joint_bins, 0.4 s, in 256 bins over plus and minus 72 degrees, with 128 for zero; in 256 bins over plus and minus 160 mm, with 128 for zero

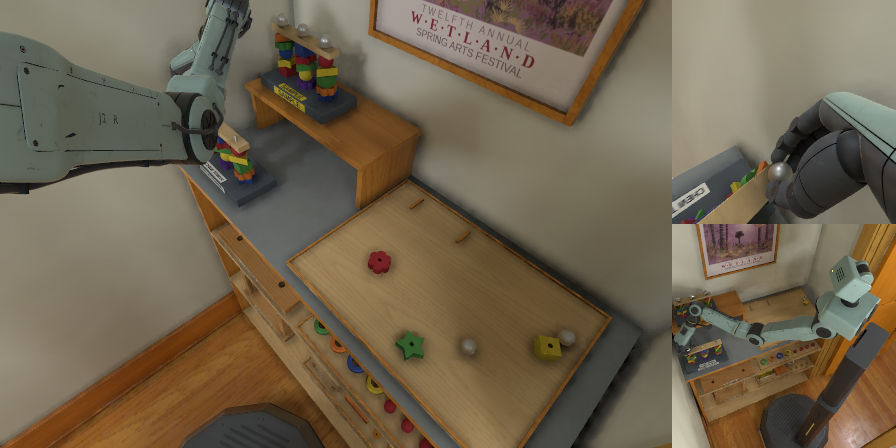R joints -20 44 59 36 -89 -66, 673 347 176, -1 2 -100, 0 100 2, 19, tips 19 38 148, 30 75 149, 8 76 149, -13 49 75. Torso joints 833. Base. Camera 55 -283 678, 59 25 -76, 39 -92 0

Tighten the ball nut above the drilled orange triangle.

123 112 158 106 142 180 8 128 131 127 128 126 128 128 126 127 128 129 125 128 128 128 128
